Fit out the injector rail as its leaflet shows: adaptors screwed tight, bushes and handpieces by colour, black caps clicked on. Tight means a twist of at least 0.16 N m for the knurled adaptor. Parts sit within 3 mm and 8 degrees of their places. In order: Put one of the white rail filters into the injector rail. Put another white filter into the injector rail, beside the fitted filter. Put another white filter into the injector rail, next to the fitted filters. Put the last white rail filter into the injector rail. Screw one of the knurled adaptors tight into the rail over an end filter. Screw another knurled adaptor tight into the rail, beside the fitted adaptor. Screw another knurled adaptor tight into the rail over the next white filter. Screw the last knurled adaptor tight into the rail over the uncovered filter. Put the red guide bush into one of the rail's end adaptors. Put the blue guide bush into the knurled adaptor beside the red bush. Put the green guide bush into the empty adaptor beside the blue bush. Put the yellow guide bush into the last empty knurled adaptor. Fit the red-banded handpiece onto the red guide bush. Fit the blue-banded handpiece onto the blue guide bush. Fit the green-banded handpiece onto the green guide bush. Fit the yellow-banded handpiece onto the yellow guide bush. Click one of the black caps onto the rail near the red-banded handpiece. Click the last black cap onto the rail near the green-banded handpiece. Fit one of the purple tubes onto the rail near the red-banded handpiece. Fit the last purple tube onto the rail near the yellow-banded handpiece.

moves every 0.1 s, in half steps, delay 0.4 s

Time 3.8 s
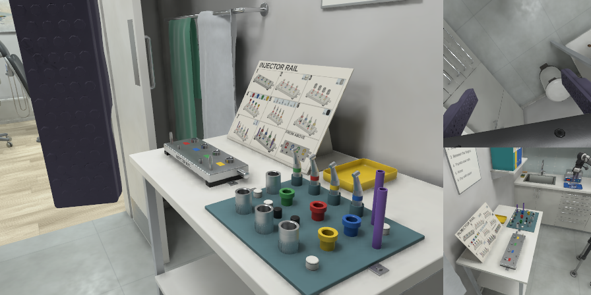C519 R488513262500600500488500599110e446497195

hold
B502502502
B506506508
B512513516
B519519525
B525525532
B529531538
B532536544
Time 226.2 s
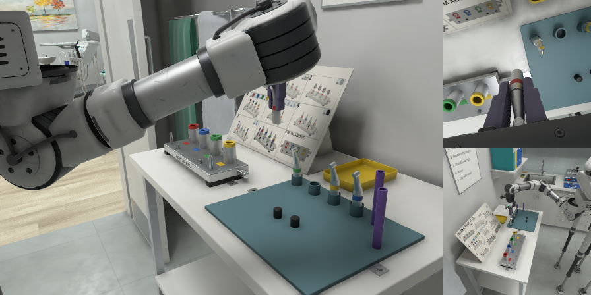C519 R529547459499600499546500411016e518506370

R431508581
R431510581
R431512581
R433514581
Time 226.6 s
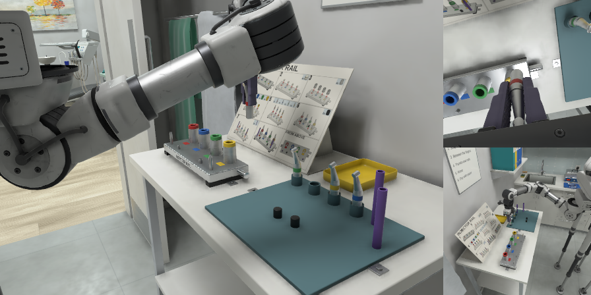C519 R514547476499600499546499411016e516504386

R433516581
R431516581
R431516581
R433518581
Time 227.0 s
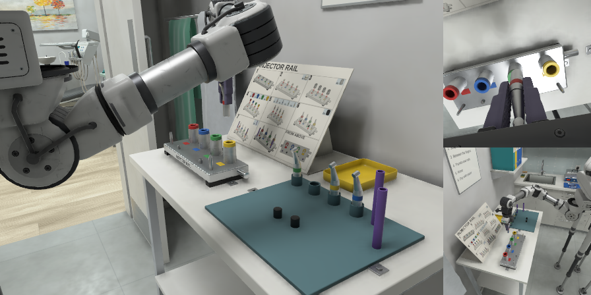C519 R500550493499600499546499411016e511504403

R437522576
R449528561
R464532544
R482528522
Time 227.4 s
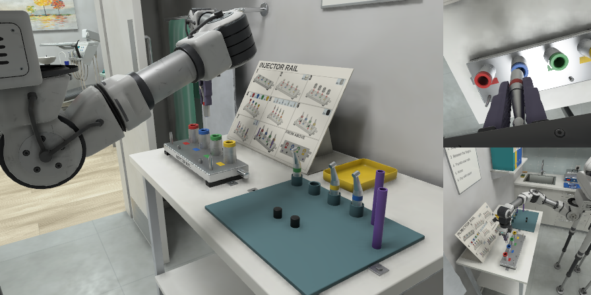C519 R485553511499600499546499411016e502506421

R493518507
R500508502
hold
R500500500
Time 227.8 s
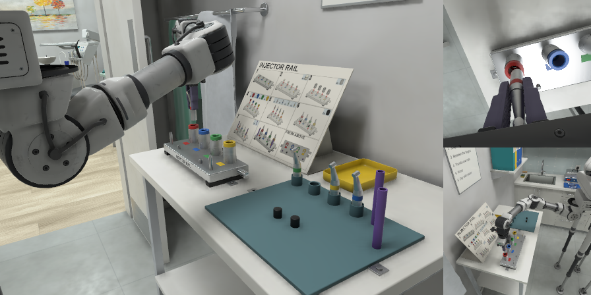C519 R475559522499600499546499411016e493510435

hold
hold
R500502500
R500506500
R500508498500500498500
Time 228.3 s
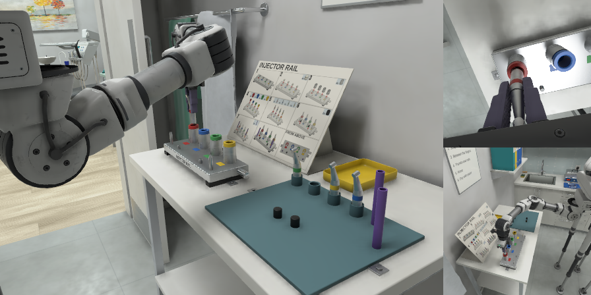C519 R475561523499600499546500411016e493511435

R500510498
R500512500
R500512500
R500512500
R500512500
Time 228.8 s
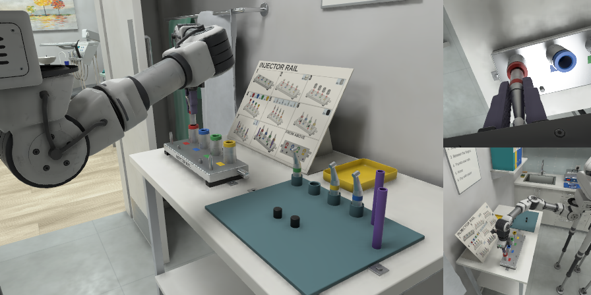C519 R475562523500600499546499411016e493512435

R500512500
R500510500
R500510500
R500510500
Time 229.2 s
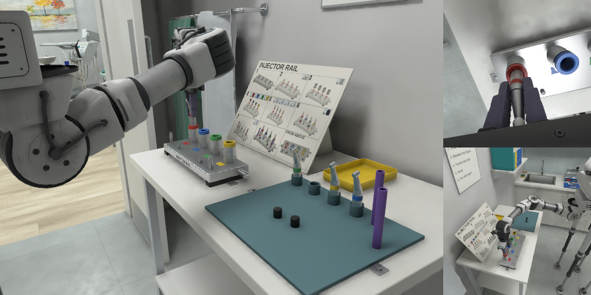C519 R475565523500600499546499411016e493513435

R500512500
R500512500
R500510500
R500510500
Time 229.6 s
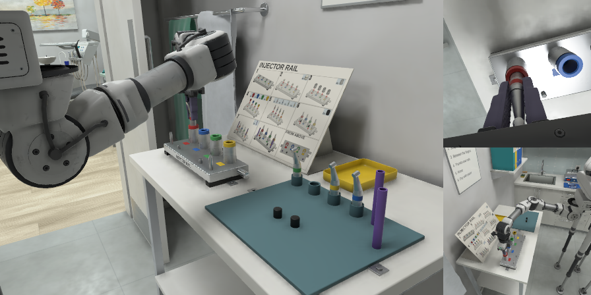C519 R475567523500600499546499411016e494514435

hold
hold
hold
R500502500500500500512
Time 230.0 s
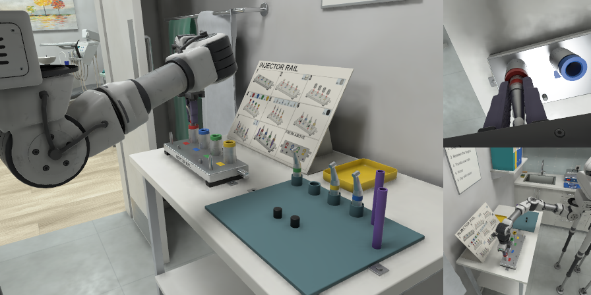C519 R475570523500600499546499411016e494515435

hold
hold
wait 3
R500488500
R500466500
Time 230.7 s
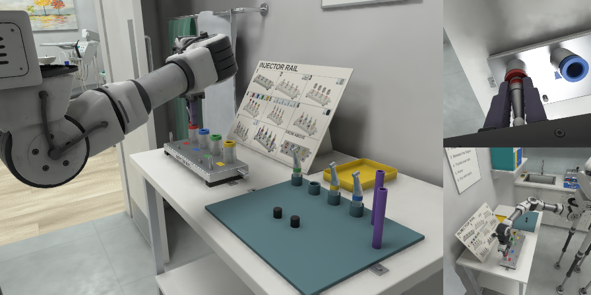C519 R475570523500600499546499411020e494515435

R500440500
R500416500
R502416498
R503432494
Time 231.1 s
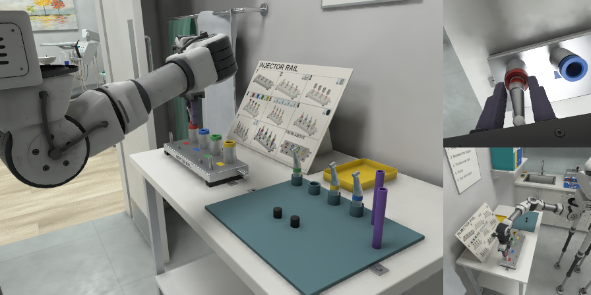C519 R475569523500600499546499411028e494515435

R516460478
R534484457
R550496435
R561500422e561498422
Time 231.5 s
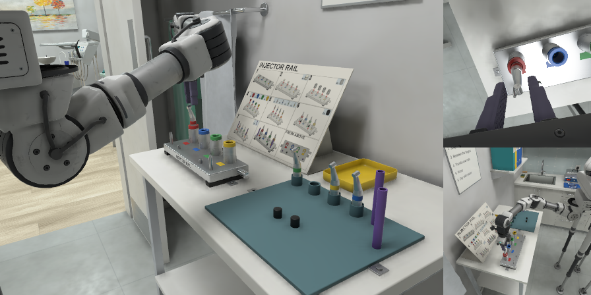C519 R475553522500600499546499411028e491508435

R566500414
R568502413
R568500413
R566500414
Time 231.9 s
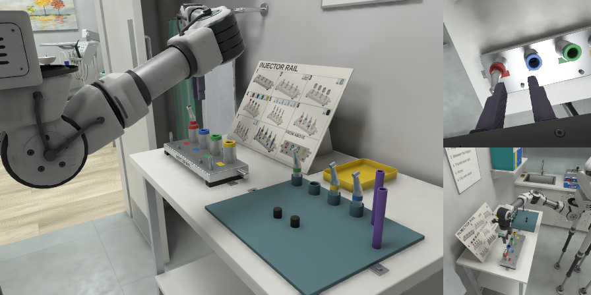C519 R483549512500600500546499411028e497504427

R566500414
R568500411
R568500411
R568500413
